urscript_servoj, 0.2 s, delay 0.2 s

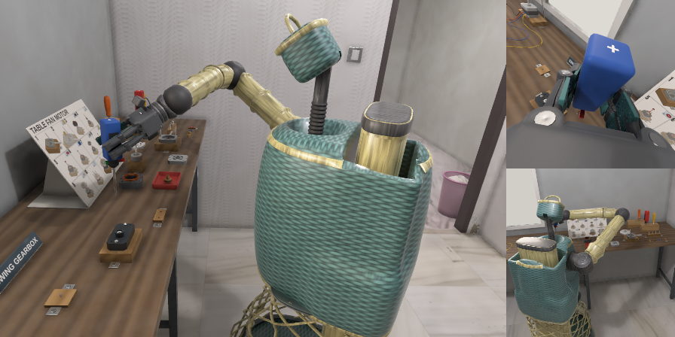R joints 116 23 92 125 64 44 63, 539 269 1063, 40 79 -46, 90 -44 1, 42. Torso joints 422. Base. Camera -164 948 1397, 36 -85 -38, -91 -41 6
servoj([2.0178, 0.3996, 1.6110, 2.1842, 1.1102, 0.7667, 1.1025])
rq_move(161)
set_torso([0.422])
set_base([0.000, 0.000, 0.0000])

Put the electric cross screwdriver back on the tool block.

servoj([2.0260, 0.5526, 1.5776, 2.1524, 1.2366, 0.7087, 0.9243])
rq_move(183)
set_base([0.000, 0.000, -0.0003])
